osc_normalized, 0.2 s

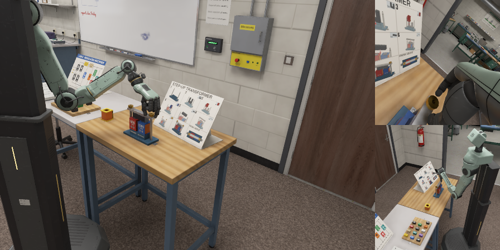R 163 -522 1053, -3 -3 -100, -52 -85 4, 26, tips 15 24 148, 20 86 150, 8 52 87, -13 48 79. Base. Camera -1127 -688 1569, 92 -2 -40, 1 -100 7

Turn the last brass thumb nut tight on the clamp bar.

[0.015, -0.007, 0.003, 0.002, 0.005, 0.460, 0.50, 0.010, 0.004, -0.002, 0.000, 0.000, 0.000, 0.001, -0.003, 0.010, 0.000, 0.000, 0.000, 0.000, 0.000, 0.000]
